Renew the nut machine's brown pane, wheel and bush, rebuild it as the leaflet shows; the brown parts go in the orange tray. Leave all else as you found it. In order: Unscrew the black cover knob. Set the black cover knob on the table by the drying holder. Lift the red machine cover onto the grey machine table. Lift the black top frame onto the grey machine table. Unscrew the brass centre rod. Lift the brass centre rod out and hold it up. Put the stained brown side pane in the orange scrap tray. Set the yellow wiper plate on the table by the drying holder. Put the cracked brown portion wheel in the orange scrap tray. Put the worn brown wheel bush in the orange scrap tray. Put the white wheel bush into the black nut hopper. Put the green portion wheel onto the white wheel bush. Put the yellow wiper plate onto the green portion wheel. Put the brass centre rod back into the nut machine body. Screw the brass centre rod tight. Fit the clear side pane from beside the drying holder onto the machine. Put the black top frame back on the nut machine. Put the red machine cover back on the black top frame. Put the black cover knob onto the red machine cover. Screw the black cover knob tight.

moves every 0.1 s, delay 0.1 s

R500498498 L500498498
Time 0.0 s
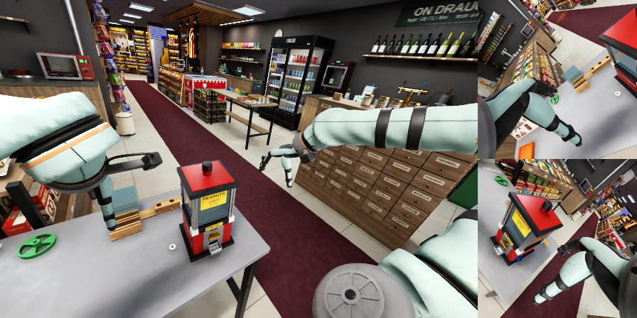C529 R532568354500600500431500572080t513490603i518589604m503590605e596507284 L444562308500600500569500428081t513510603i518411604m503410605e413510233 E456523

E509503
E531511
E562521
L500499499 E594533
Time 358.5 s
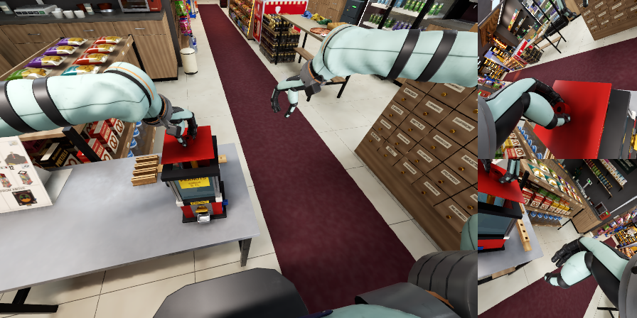C549 R531570359500600500434500575022t513522604i518557605m504557605e605520297 L466578338500600500462500408019t513478604i518447605m503446605e392532280 E488545

hold
L499498498
L499498497
hold
L499498498
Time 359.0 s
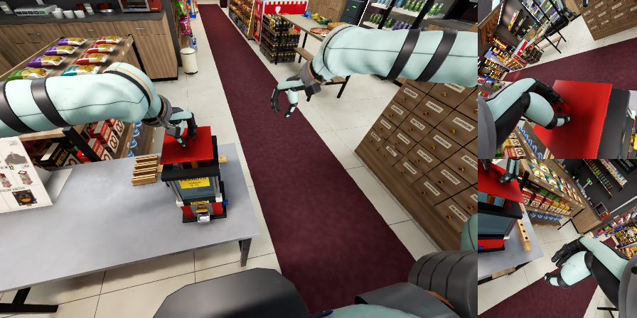C549 R531570359500600500434500575022t513522604i518557605m504557605e605520297 L466578338500600500462500408019t513478604i518447605m503446605e391532279 E488545

L499498499
hold
L500499499500501500500
L501501499499503500500
L502502498499504499500
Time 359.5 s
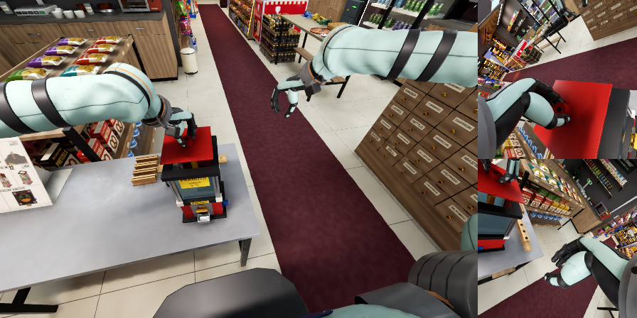C549 R531570359500600500434500575022t513522604i518557605m504557605e605520297 L466579338500600500461500408019t513478604i518447605m503446605e391532279 E488545

L501502498
L499502499
L499502499
L500501498
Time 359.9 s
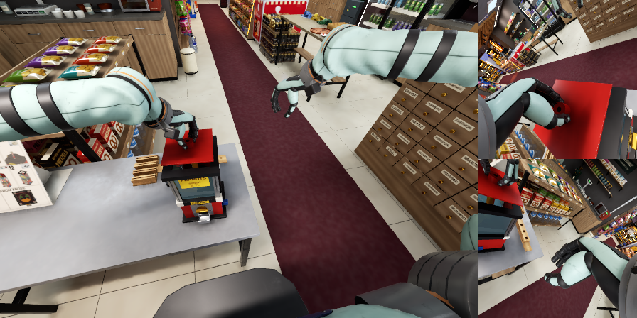C549 R531570359500600500434500575022t513522604i518557605m504557605e605520297 L466581338501600499458500409019t513478604i518447605m503446605e391534280 E488545

L500500498
L499501499
L499503499
L500503498t502480493
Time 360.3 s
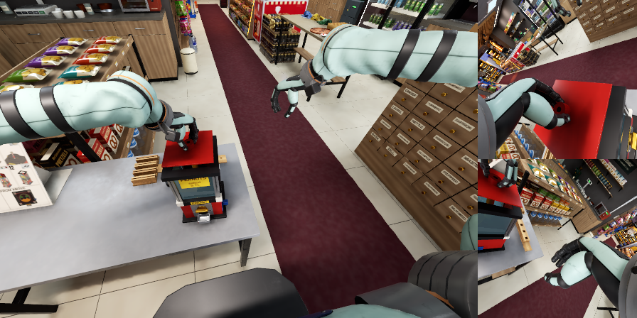C549 R531570359500600500434500575022t513522604i518557605m504557605e605520297 L466582338501600499458500409019t513478604i518447605m503446605e391535280 E488545

L500503498
L499503499
L499504499
L500504498
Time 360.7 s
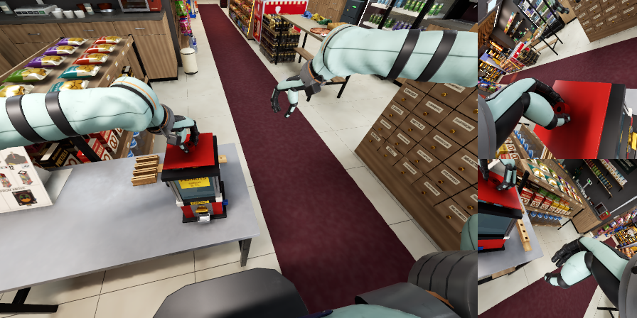C549 R531570359500600500434500575022t513522604i518557605m504557605e605520297 L466585338501600499458500409019t513478604i518447605m503446605e391536280 E488545

L500502498
hold
hold
hold
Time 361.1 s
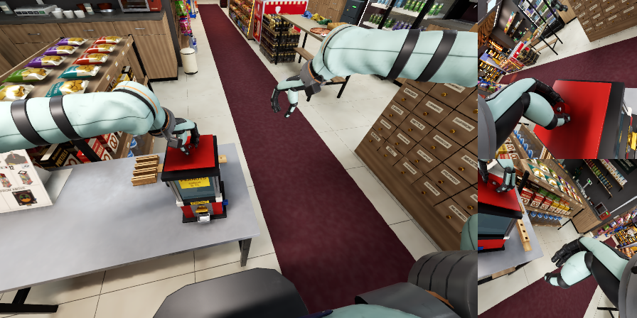C549 R531570359500600500434500575022t513522604i518557605m504557605e605520297 L466586338501600499458500409019t513478604i518447605m503446605e391537280 E488545

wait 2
L500499499
L500500499501501500500
L500501499
L500502498
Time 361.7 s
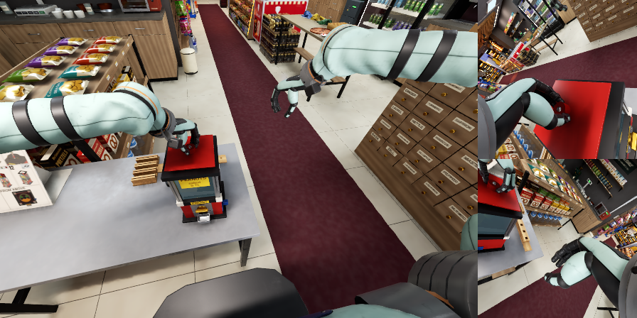C549 R531570359500600500434500575022t513522604i518557605m504557605e605520297 L466587338501600500458500409019t513478604i518447605m503446605e391537280 E488545

L500502498
L500502498
L499503499
L499503499
